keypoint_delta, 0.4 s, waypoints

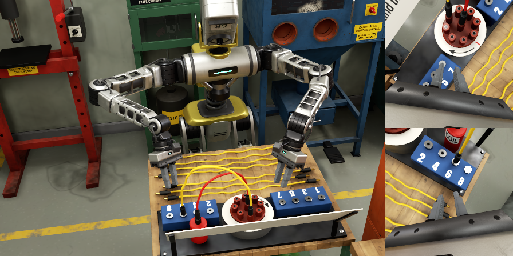R -135 1066 1170, 14 88 -45, -66 -25 -71, 24. L 233 1045 1130, -28 91 -31, -51 13 85, 24. Base. Camera 1168, -3 58 81, 100 6 0

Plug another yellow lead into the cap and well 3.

R539493495415519559441516543 L501500525597519550583518543 B500500500
